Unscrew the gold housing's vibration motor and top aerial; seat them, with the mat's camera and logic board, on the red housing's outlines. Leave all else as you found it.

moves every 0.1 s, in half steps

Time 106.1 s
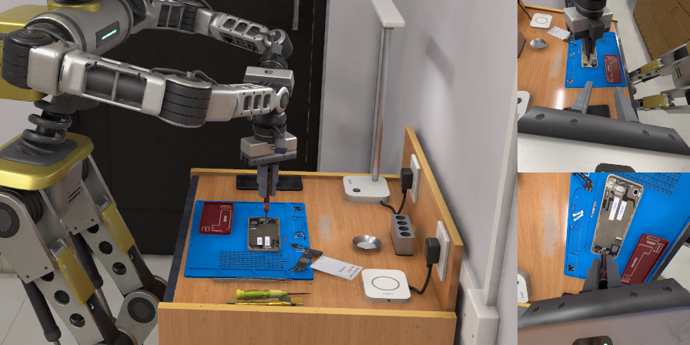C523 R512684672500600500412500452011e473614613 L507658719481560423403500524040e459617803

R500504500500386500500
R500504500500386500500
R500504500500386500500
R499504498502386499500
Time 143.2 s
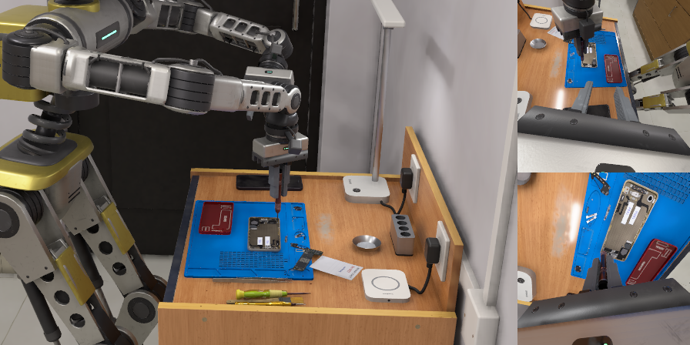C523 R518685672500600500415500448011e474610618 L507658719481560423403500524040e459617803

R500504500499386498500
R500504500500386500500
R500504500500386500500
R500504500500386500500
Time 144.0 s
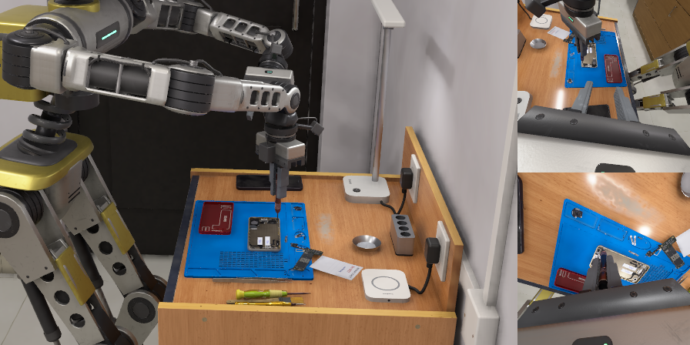C523 R518685672500600500567500426011e474610618 L507658719481560423403500524040e459617803

R500504500500386500500
R499504498500386500500
R502504499501386502500
R501504497501386502500
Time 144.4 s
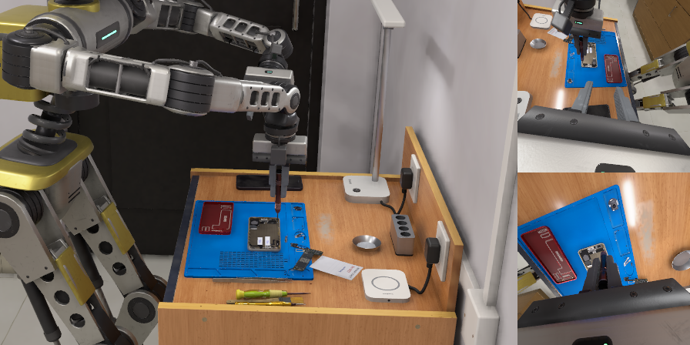C523 R518685672500600500600500500011e474610618 L507658719481560423403500524040e459617803

R499504498500388500500
R500504500500388500500
R499504498500386500500
R499504498500386500500
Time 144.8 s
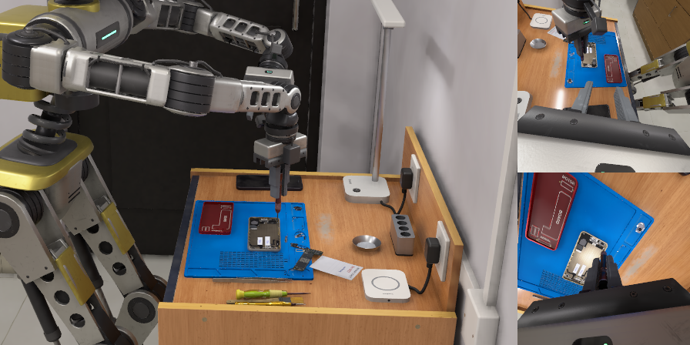C523 R518685672500600500568500574011e474610618 L507658719481560423403500524040e459617803

R499504498500386500500
R499504498500386500500
R499504498500394500500
R500504500498434501500
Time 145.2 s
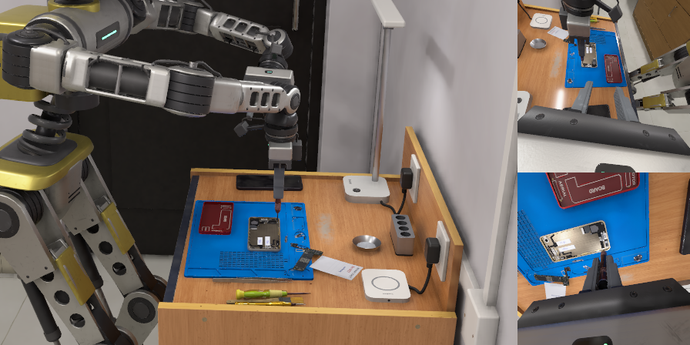C523 R518685672500600501493499600011e474611617 L507658719481560423403500524040e459617803

R500504500498474501500
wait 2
R500502500
R500500500
R500496500
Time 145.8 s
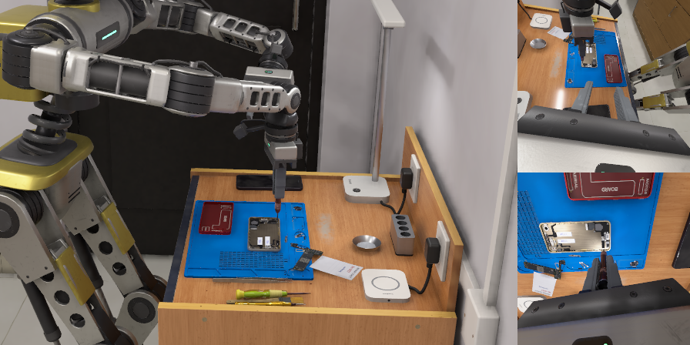C523 R518685672500600500482500598011e474610618 L507658719481560423403500524040e459617803

R500494500500508500500
R502496499500546500500
R500498500500588500500
R500500500500608500500e500492500
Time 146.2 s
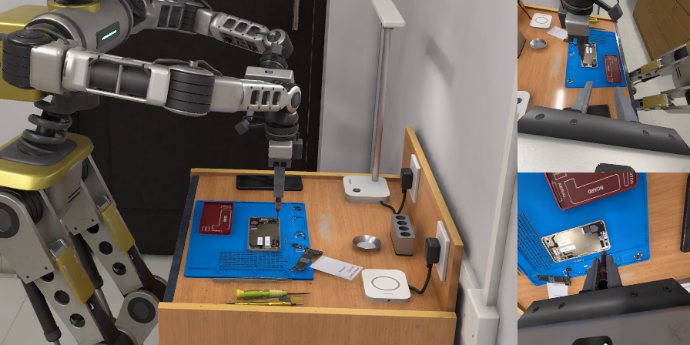C523 R518684672500600500515500599011e474610618 L507658719481560423403500524040e459617803

R499500498500612500500
R500500500500612500500
R500500500500612500500
R500500500500612500500
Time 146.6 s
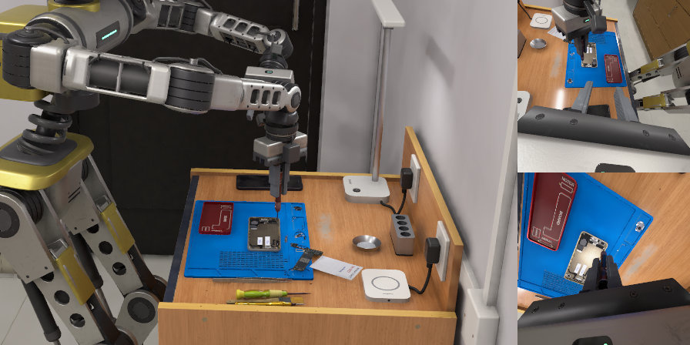C523 R518684672500600500583500556011e474609618 L507658719481560423403500524040e459617803

R500500500500612500500
R500500500500612500500
R500500500500612500500
R500500500500612500500
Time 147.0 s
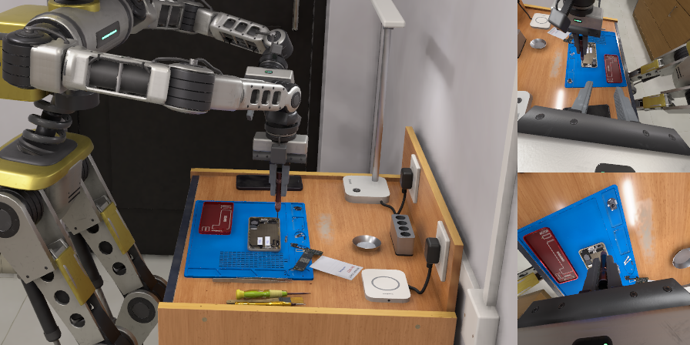C523 R518684672500600500599500487011e474609618 L507658719481560423403500524040e459617803

R500500500500612500500
R499500498500612500500
R499500498500612500500
R500500500500612500500
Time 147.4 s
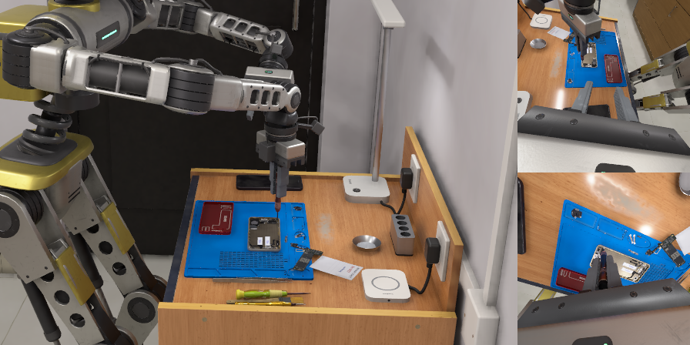C523 R518684672500600501549501413011e474609617 L507658719481560423403500524040e459617803

R501500502498612501500
R501500502498612501500
R500500500500612500500
R500500500500612500500
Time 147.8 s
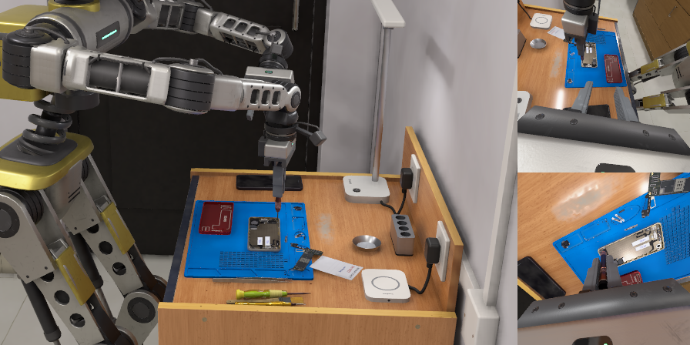C523 R518684672500600500469500405011e474609618 L507658719481560423403500524040e459617803

R500500500500612500500e500492500
R500500500500612500500
R500498500500612500500
R498500501500612500500
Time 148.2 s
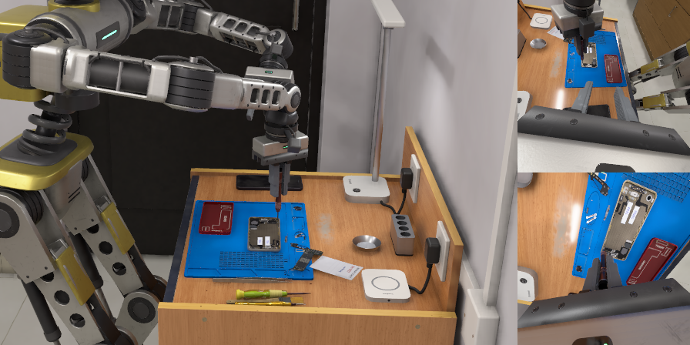C523 R518684672500600500409500459011e474608618 L507658719481560423403500524040e459617803

R498500501500604500500
R500500500500566500500
R500500500500526500500
R500500500
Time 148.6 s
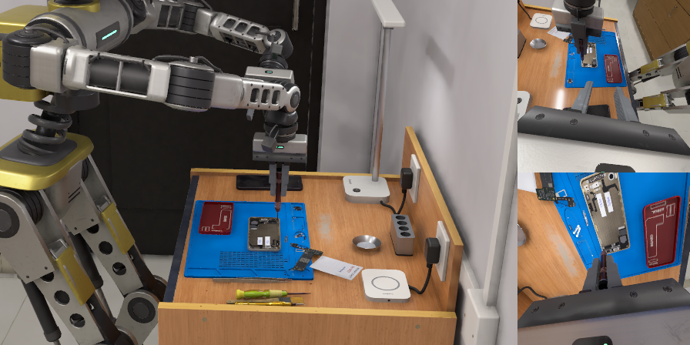C523 R518684672500600500400500508011e474608618 L507658719481560423403500524040e459617803

hold
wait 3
R500502500
R501504497
hold
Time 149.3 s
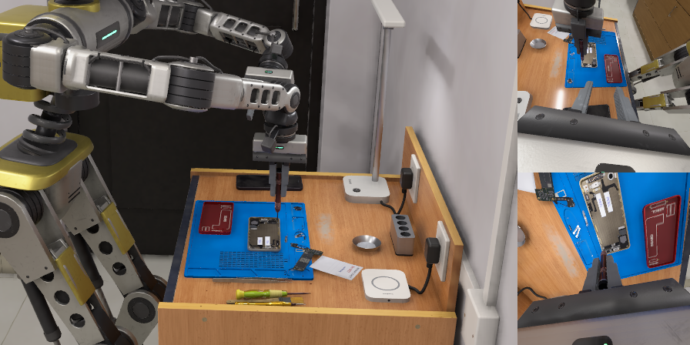C523 R518684672500600500400500508011e474609618 L507658719481560423403500524040e459617803

R500504500
hold
R500504500
hold
R500504500
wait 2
R500500500
R500498500
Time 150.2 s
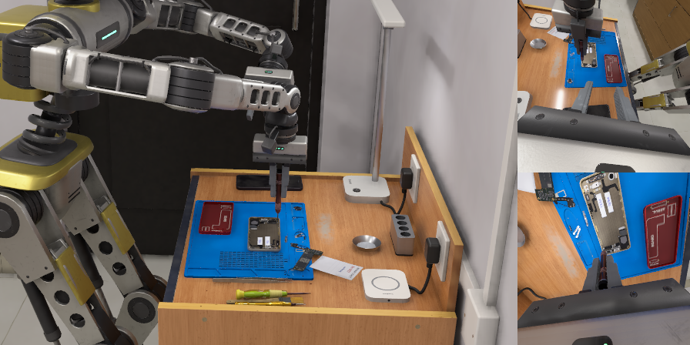C523 R518685672500600500400500508011e474609618 L507658719481560423403500524040e459617803

hold
R500500500
R500504500
R500506500
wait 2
R500504500500454500500
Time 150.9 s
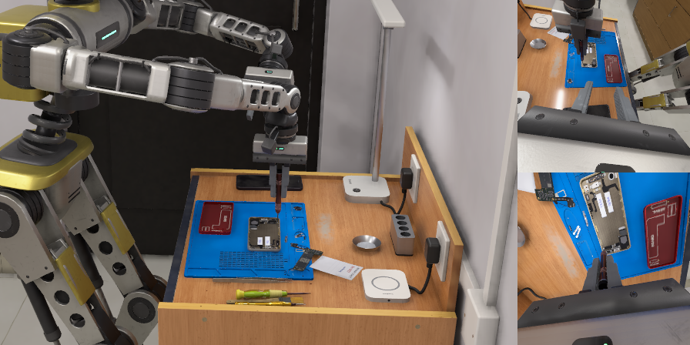C523 R518685672500600500400500505011e474609618 L507658719481560423403500524040e459617803

R500504500500408500500
R500504500500390500500
R500504500500388500500
R500504500500386500500
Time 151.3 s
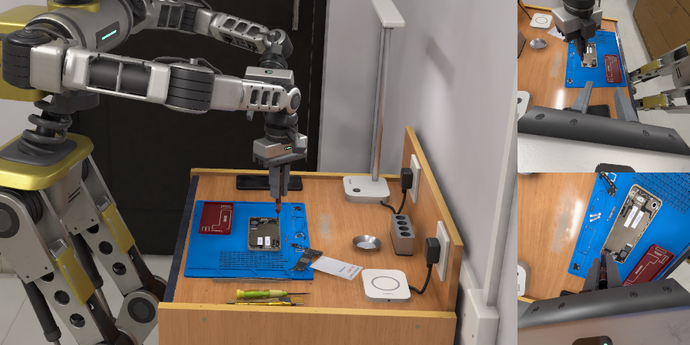C523 R518685672500600500427500431011e474609618 L507658719481560423403500524040e459617803

R500504500500386500500
R500504500500386500500
R500504500500386500500
R500504500500386500500
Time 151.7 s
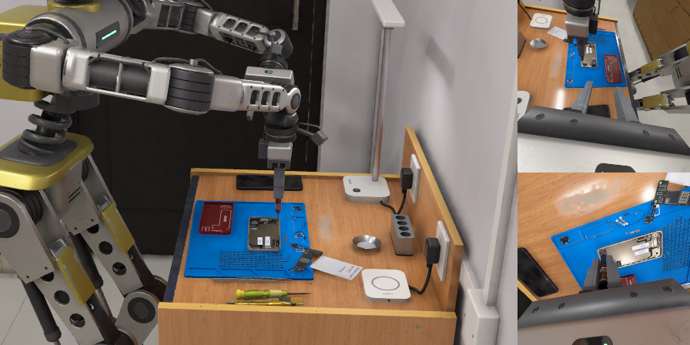C523 R518685672500600500502500400011e474610618 L507658719481560423403500524040e459617803

R500504500500388500500
R500504500500388500500
R500504500500386500500
R500504500500386500500
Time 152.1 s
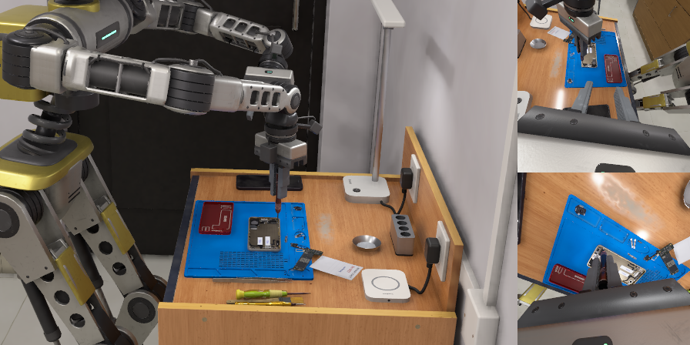C523 R518685672500600500567500426011e474610618 L507658719481560423403500524040e459617803

R500504500500386500500
R500504500500386500500
R500504500500386500500
R500504500500388500500
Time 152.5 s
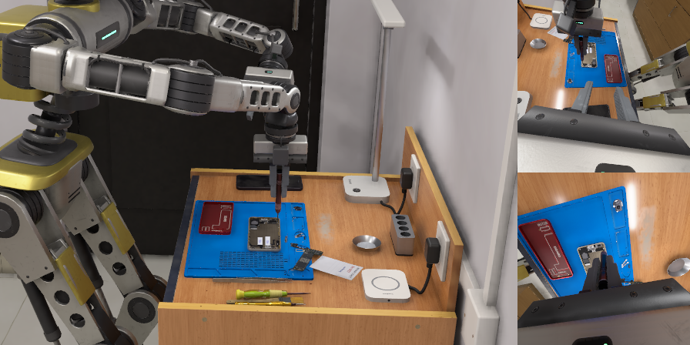C523 R518685672500600500599500510011e474610618 L507658719481560423403500524040e459617803

R500504500500388500500
R500504500501386502500
R500504500501386502500
R500504500500386500500
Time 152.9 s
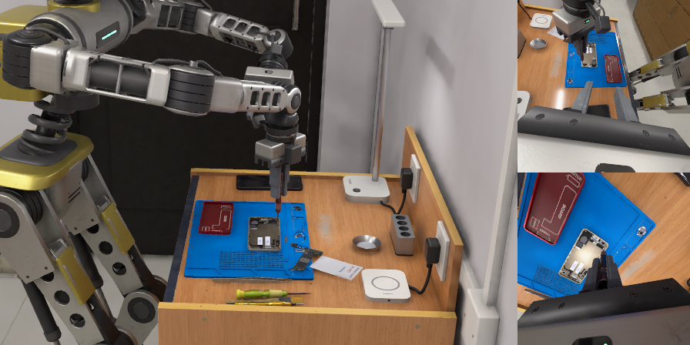C523 R518685672500600500560500580011e474610618 L507658719481560423403500524040e459617803

R500504500500386500500
R500504500500386500500
R500504500500394500500
R500504500500432500500
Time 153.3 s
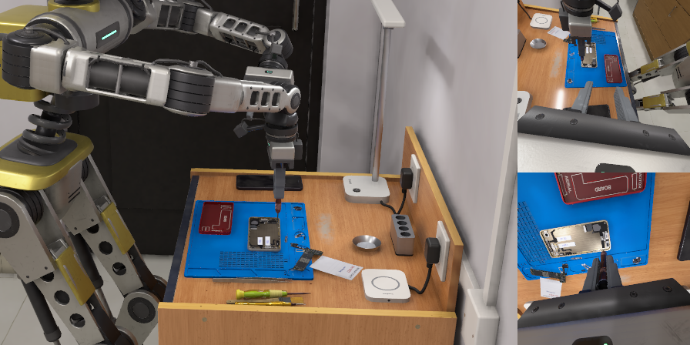C523 R518685672500600500487500599011e474610618 L507658719481560423403500524040e459617803

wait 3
R500502500
R500500500
R500498500
R500494500500508500500
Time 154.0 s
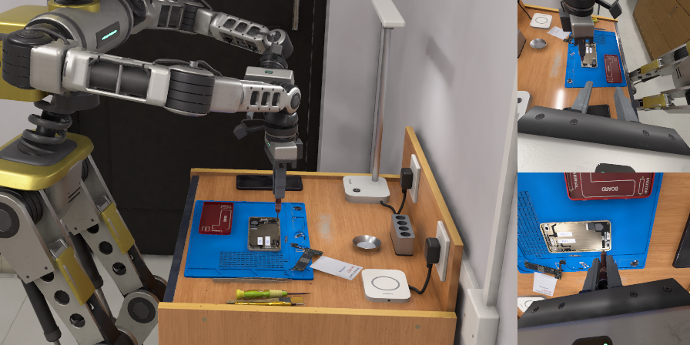C523 R518684672500600500483500599011e474610618 L507658719481560423403500524040e459617803

R500494500500546500500
R500498500500586500500
R500500500500606500500e500494500
R500500500500612500500
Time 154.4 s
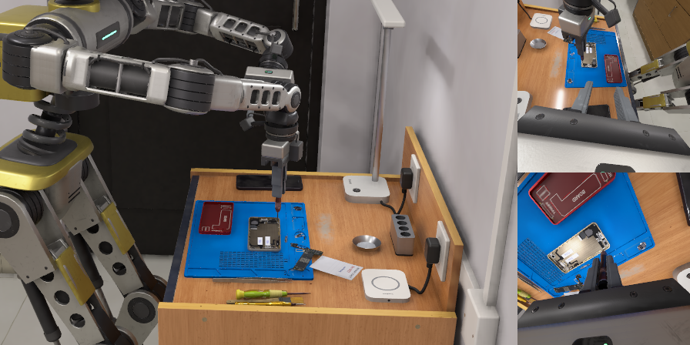C523 R518684672500600500544500590011e474610618 L507658719481560423403500524040e459617803

R500500500500612500500
R500500500500612500500
R500500500502612499500
R500500500500612500500
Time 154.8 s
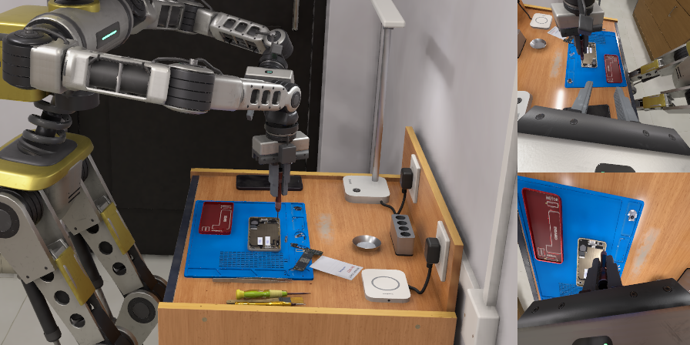C523 R518684672500600500596500528011e474609618 L507658719481560423403500524040e459617803

R500500500500612500500
R500500500500612500500
R500500500500612500500
R500500500500612500500
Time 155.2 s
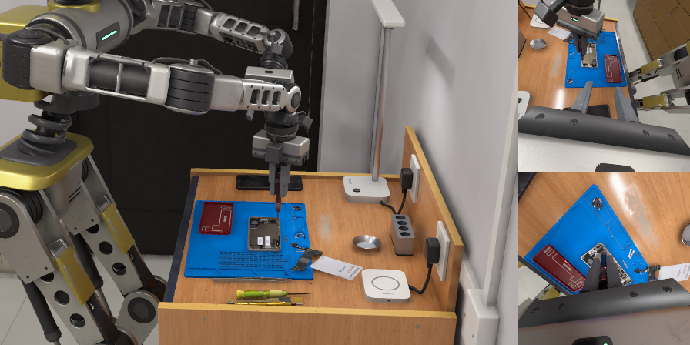C523 R518684672500600500591500458011e474609618 L507658719481560423403500524040e459617803

R500500500500612500500
R500500500500612500500
R500500500500612500500e500492500
R500500500500612500500
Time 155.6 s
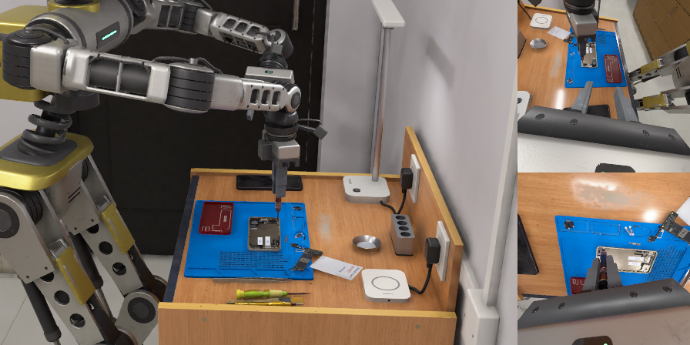C523 R518684672500600500520500402011e474609618 L507658719481560423403500524040e459617803

R500500500500612500500
R498500501500612500500
R498500501500612500500
R499500498500612500500
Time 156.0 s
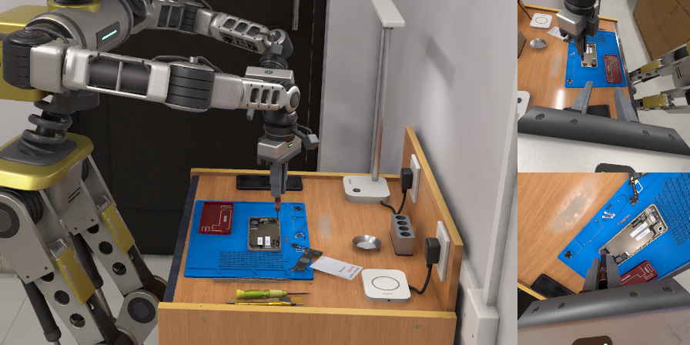C523 R518684672500600500441501419011e474608618 L507658719481560423403500524040e459617803

R501500497501612502500
R502500499501612502500
R501500502500614500500
R501500502498606501500
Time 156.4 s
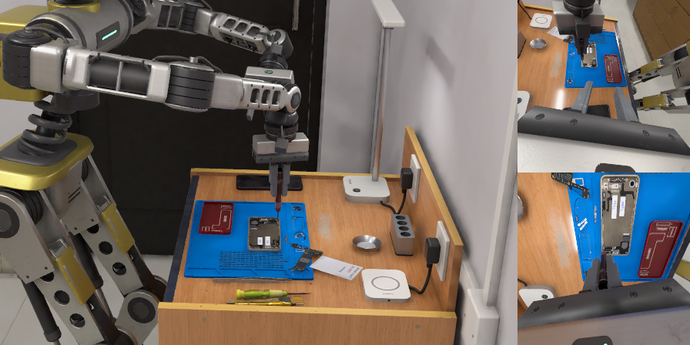C523 R518684672500600500401500488011e474608618 L507658719481560423403500524040e459617803

R500498500500566500500
R498500501500524500500
hold
R500500500
hold
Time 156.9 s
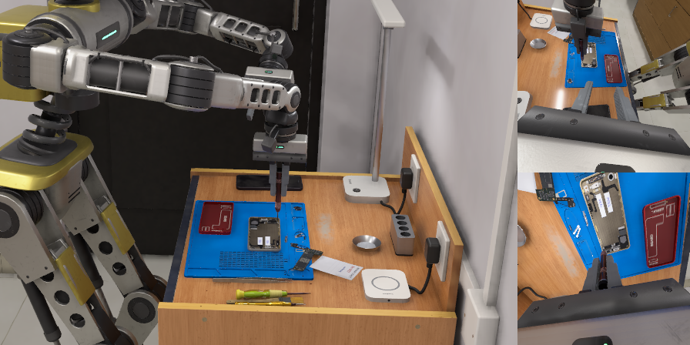C523 R518684672500600500400500508011e474608618 L507658719481560423403500524040e459617803

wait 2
R500502500
hold
R500504500
R500504500
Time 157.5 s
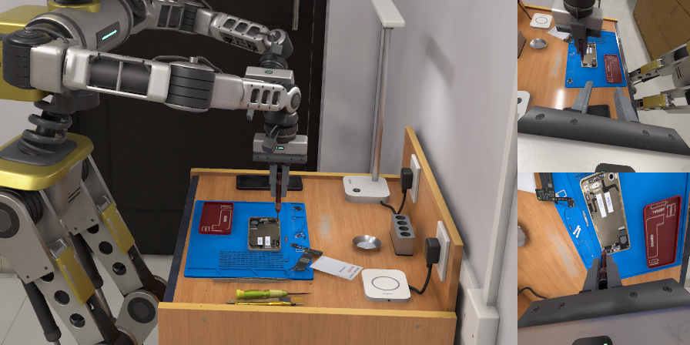C523 R518684672500600500400500508011e474609618 L507658719481560423403500524040e459617803

R500504500
R500504500
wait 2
R500504500500456500500
R500504500500408500500
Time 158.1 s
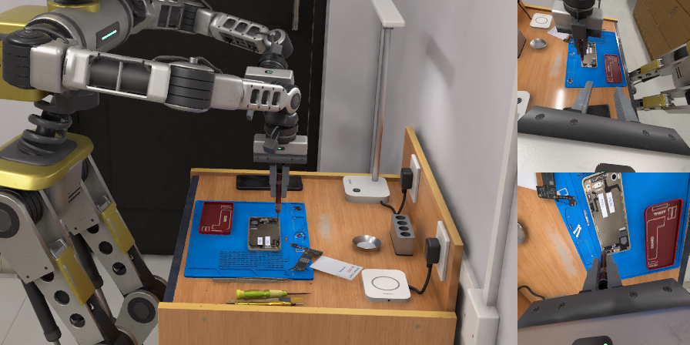C523 R518685672500600500400500496011e474609618 L507658719481560423403500524040e459617803

R500504500500388500500
R500504500500388500500
R500504500500388500500
R500504500500386500500
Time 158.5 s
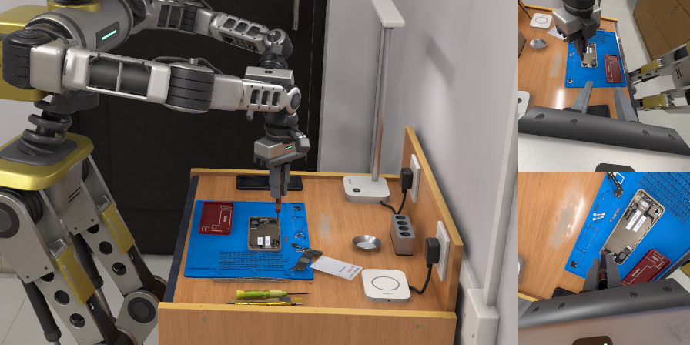C523 R518685672500600500427500431011e474609618 L507658719481560423403500524040e459617803

R500504500500386500500
R498504501500386500500
R498504501500386500500
R500504500501386502500
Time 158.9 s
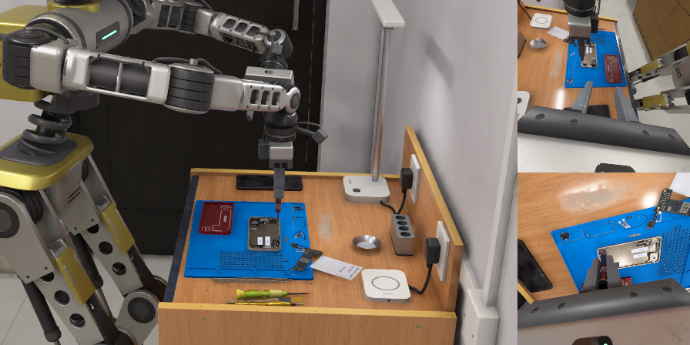C523 R518685672501600500512500401011e474609618 L507658719481560423403500524040e459617803

R500504500501388502500
R498504501500388500500
R498504501500386500500
R500504500501386502500
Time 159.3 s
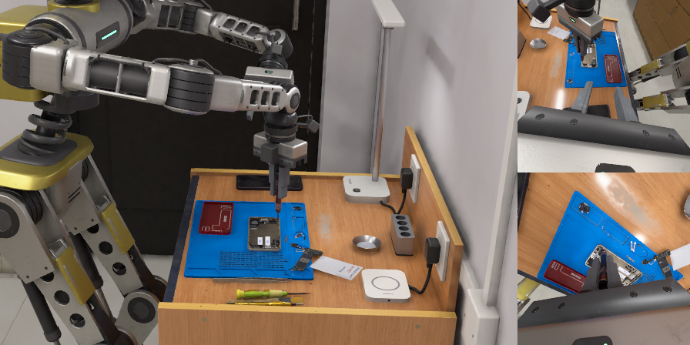C523 R518685672501600500581499442011e474610618 L507658719481560423403500524040e459617803

R500504500501386502500
R498504501500386500500
R500504500500386500500
R500504500501386502500
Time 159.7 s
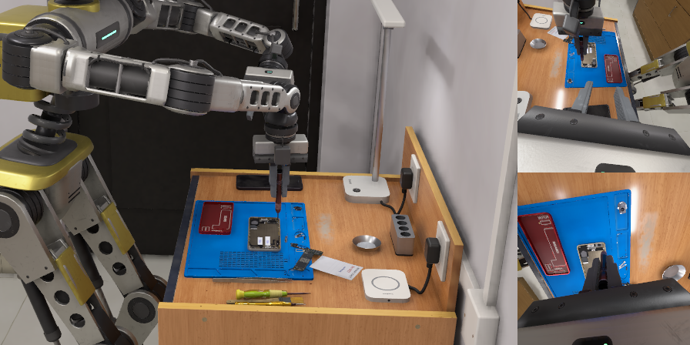C523 R518685672500600500598500521011e474610618 L507658719481560423403500524040e459617803

R500504500501388502500
R500504500500388500500
R500504500500386500500
R500504500500386500500
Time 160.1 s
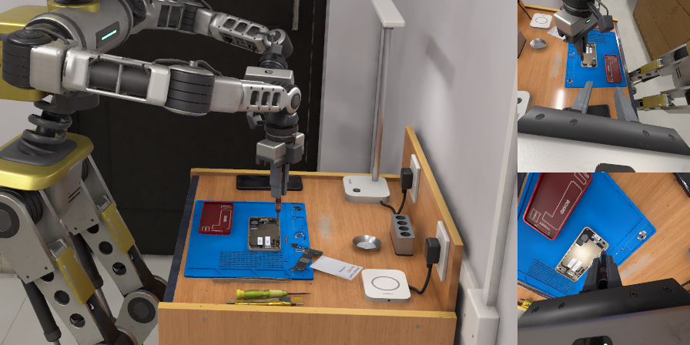C523 R518685672500600500560500580011e474610618 L507658719481560423403500524040e459617803

R500504500500386500500
R500504500500394500500
R500504500500432500500
hold
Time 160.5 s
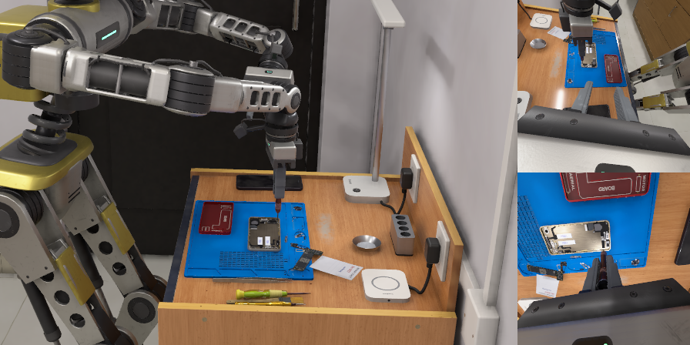C523 R518685672500600500484500599011e474610618 L507658719481560423403500524040e459617803

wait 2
R500502500
R500500500
R500496500
R500494500500506500500
R500496500500546500500e500490500
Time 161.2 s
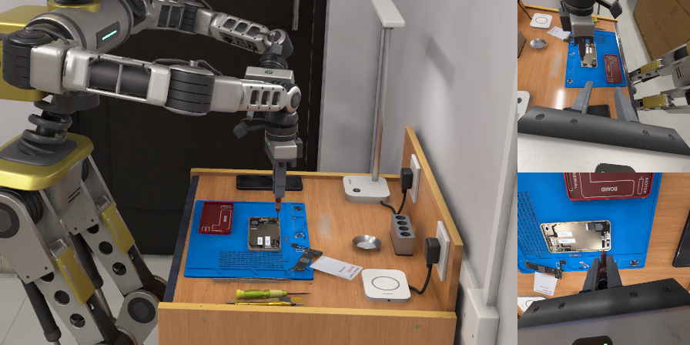C523 R518684672500600500483500599011e474610618 L507658719481560423403500524040e459617803

R500498500500588500500
R500500500500608500500
R499500498502610499500
R500500500502612499500
